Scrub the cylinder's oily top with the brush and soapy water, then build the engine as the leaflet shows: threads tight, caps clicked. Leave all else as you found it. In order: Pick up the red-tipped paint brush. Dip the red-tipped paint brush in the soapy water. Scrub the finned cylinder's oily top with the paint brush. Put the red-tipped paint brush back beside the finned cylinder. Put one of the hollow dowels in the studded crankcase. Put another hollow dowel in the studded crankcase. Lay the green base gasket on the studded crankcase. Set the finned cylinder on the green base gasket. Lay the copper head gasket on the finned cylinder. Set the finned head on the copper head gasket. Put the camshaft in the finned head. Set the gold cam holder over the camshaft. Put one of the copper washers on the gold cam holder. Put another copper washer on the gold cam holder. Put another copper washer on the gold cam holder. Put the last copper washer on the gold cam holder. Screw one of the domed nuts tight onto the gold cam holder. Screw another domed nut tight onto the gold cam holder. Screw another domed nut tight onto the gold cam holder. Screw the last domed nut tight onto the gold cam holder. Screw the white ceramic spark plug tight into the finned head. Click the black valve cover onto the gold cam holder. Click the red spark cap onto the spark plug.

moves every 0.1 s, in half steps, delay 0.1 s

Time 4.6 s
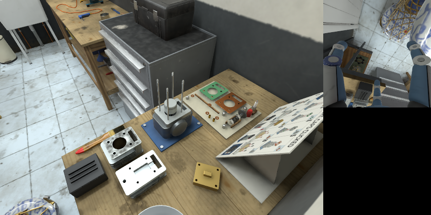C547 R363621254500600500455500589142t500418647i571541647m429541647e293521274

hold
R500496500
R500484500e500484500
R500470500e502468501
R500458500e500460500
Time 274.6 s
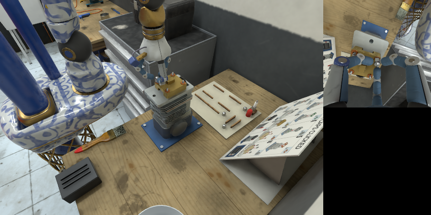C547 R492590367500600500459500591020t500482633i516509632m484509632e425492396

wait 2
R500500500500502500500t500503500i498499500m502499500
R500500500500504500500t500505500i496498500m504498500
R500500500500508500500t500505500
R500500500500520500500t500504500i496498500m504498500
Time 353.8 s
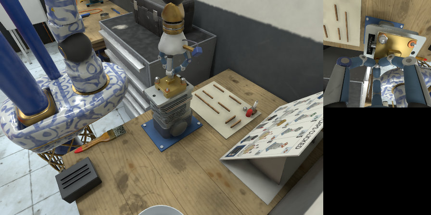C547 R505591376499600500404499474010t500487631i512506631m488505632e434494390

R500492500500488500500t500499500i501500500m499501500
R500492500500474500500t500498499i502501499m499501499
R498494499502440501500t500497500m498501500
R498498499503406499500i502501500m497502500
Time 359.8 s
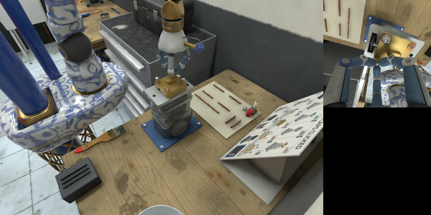C547 R505589376500600500405500469009t500487632i511507632m489506632e433493392

hold
hold
R498502499500498500500t500504498i494495495m507498495
R498502499500496500500t500501499i498498498m503499498
R500502500500488500500t500499500i501500500m499500500
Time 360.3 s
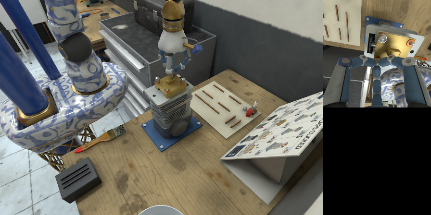C547 R505589376500600500403500474009t500487632i511507632m489506632e434493392

R500502500500472500500i501501500m499501500
R500500500500438500500t500498500i502501500m498502500e499500491
R498500499502404501500t500497500i503502500m497502500
R499500497503390499500t500496500i504502500m496502500
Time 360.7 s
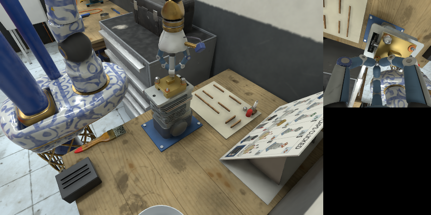C547 R505589376499600500413499451012t500486632i512507632m488506632e433493391

R500500500501388498500
R500500500501388498500m498502500
R500500500500388500500
R500500500500388500500
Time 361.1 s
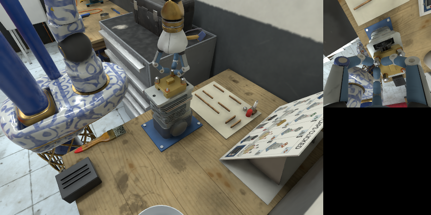C547 R505589376500600500479500402020t500482632i516509632m485508632e433493390

R500500500502388501500
R500498500503388499500
R501498498501388498500
R500500500500388500500e497502490
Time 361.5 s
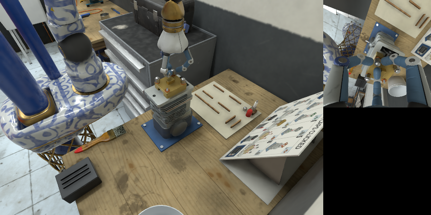C547 R505589375499600500560501420020t500482632i516509632m484509632e433493390

R500500500500388500500
R501500498501388498500
R500500500501386498500
R500500500500388500500
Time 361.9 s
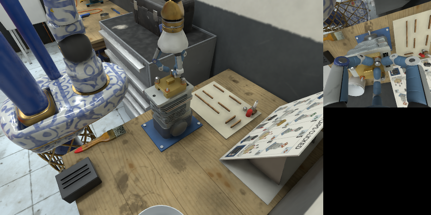C547 R505589375500600500600500493020t500482632i516509632m484509632e433494389

R500500500500388500500
R502498501502388501500
R502498501500388500500e499500487
R500500500501388498500
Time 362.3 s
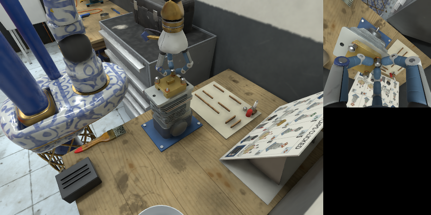C547 R505589375500600500571500571020t500482632i516509632m484509632e433494388

R498500499501388498500
R499500502500388500500
R502500501500388500500
R502500501503388499500
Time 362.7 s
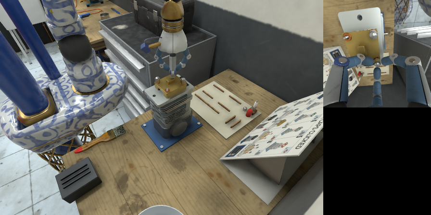C547 R505589375500600500493500600020t500482632i516509632m484509632e432494386

R500500500501396498500e497502486
R499500502500434500500
R500500500500478500500
hold
